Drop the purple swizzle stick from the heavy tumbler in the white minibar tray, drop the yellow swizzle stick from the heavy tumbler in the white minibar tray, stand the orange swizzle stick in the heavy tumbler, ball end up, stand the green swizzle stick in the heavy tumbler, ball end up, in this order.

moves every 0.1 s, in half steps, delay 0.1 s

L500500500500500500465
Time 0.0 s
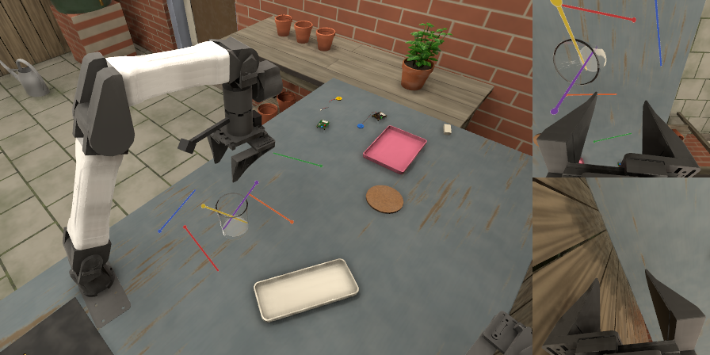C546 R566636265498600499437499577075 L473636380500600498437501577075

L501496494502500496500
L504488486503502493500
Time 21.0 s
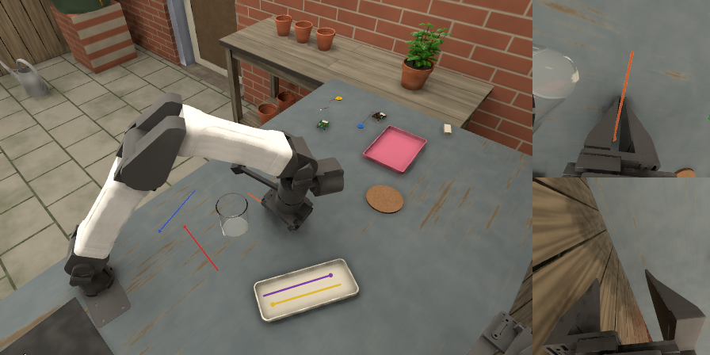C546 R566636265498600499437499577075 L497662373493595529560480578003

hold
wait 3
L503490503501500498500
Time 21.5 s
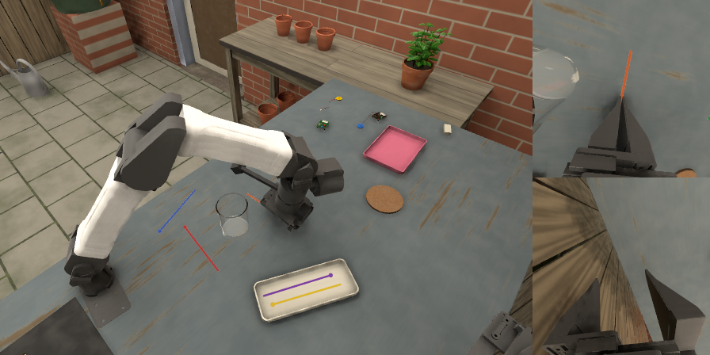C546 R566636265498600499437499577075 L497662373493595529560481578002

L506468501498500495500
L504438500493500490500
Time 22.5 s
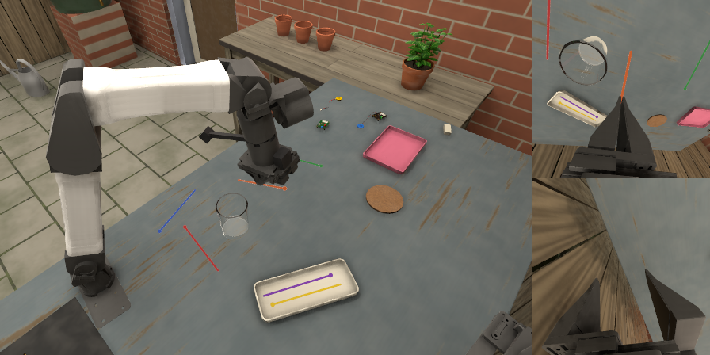C546 R566636265498600499437499577075 L492629365528596497553487584002

L477456473471498467500
L482462472471498467500
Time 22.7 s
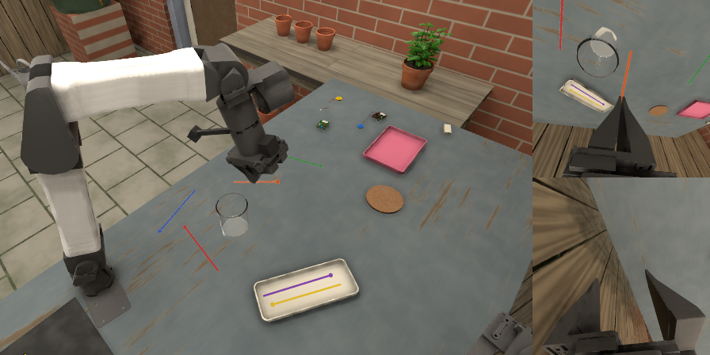C546 R567636265498600499437499577075 L490625362538592488551490585002

L481470470471498467500
L483474469472500468500
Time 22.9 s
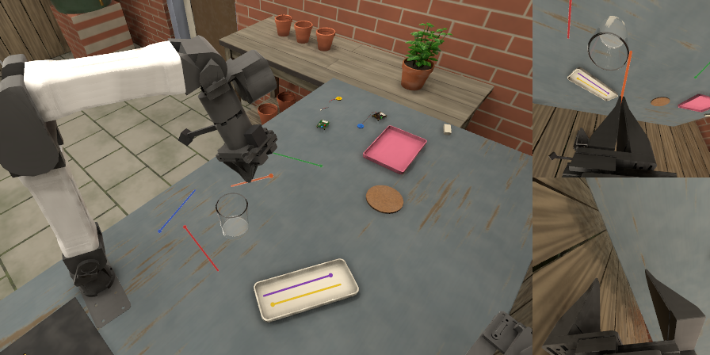C546 R566636265498600499437499577075 L488623360545587481550493587002

L484480471474500469500
L490484478478498475500
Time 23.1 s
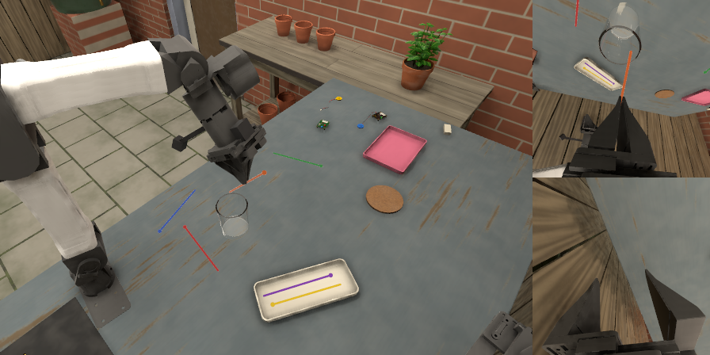C546 R567636265498600499437499577075 L486620356556578472549497587002

L493488482482498481500
L496492489490500487500
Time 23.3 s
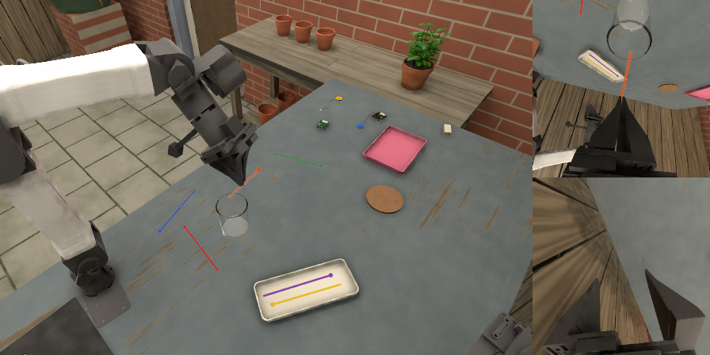C546 R566636265498600499437499577075 L485619355561573468548499588002

L498496495494500493500
hold
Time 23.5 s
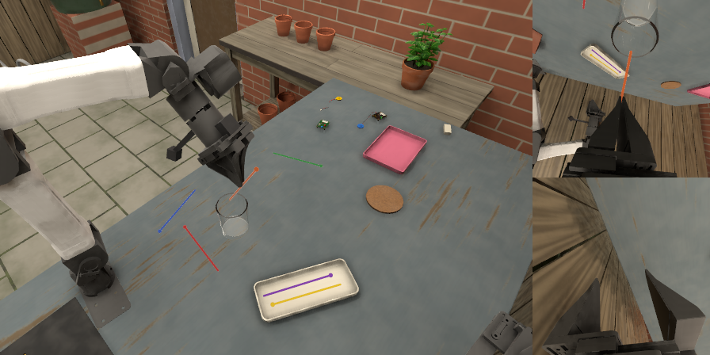C546 R567636265498600499437499577075 L485619354562570466548500588002

hold
hold
L496506505499500493500
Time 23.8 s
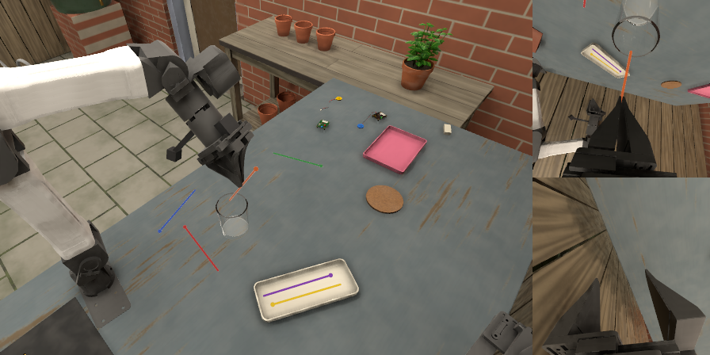C546 R566636265498600499437499577075 L485619354562570466548500588002

L492514509497502488500
L484530511494502484500
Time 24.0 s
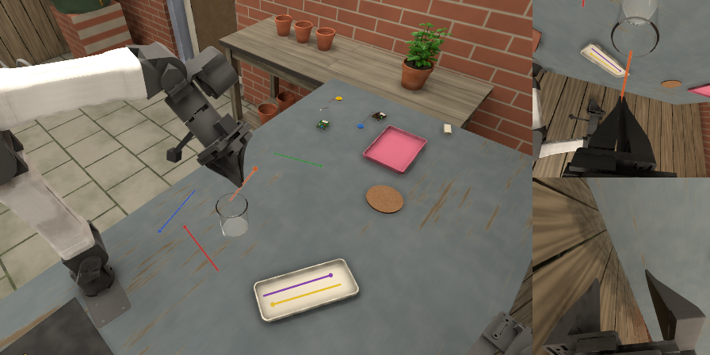C546 R566636265498600499437499577075 L484620355565568465548499588002

L484544512493502482500
L482560512
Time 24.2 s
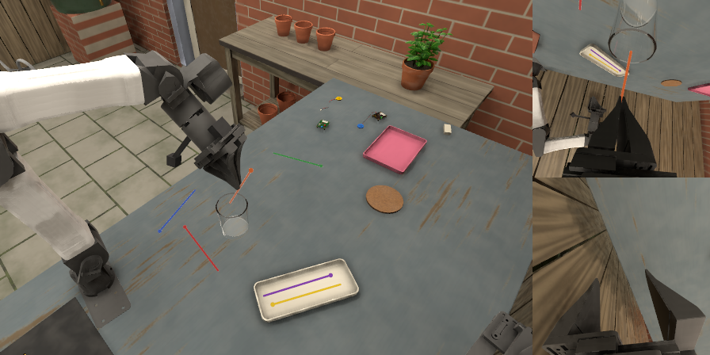C546 R566636265498600499437499577075 L482624356568563463549499587002

L482568512
L483566508
